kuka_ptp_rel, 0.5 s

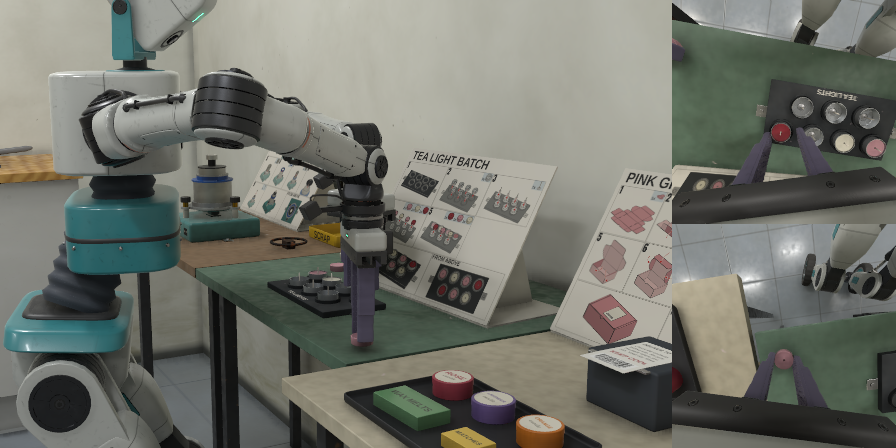R joints 109 62 -124 112 -88 71 -133, 414 -313 831, 0 0 -100, 0 100 0, 33. L joints 86 0 -92 74 -94 87 -71, 462 -65 847, 0 0 -100, -57 82 0, 46. Torso joints 320. Base. Camera 146 -1644 1242, 17 97 -18, 99 -17 -1

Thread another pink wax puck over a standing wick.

R: PTP_REL {A1 2.20, A2 -13.13, A3 5.12, A4 -0.49, A5 6.72, A6 2.41, A7 10.90}
R: GRIP(29.5)
L: PTP_REL {A1 2.52, A2 18.05, A3 -0.88, A4 20.84, A5 -1.70, A6 1.32, A7 1.03}
